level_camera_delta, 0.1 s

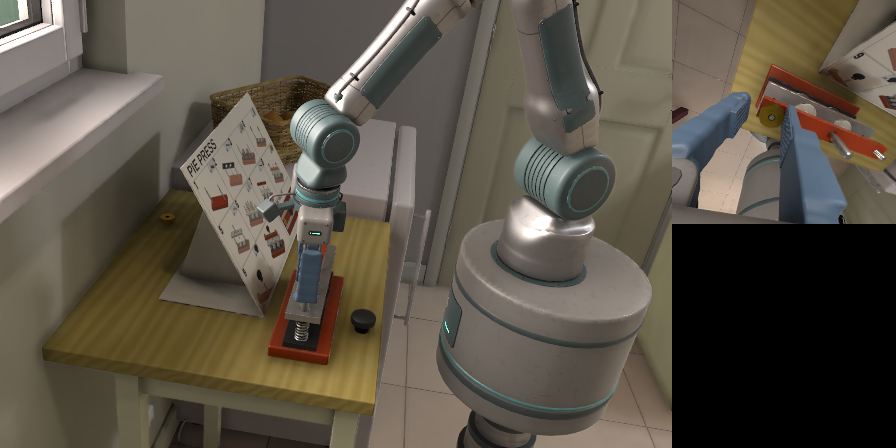R 18 567 868, -1 100 9, -3 -9 100, 42. Base. Camera 710, 5 47 88, 99 -11 0

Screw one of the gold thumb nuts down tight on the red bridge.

R500500499500500500480 B500500500
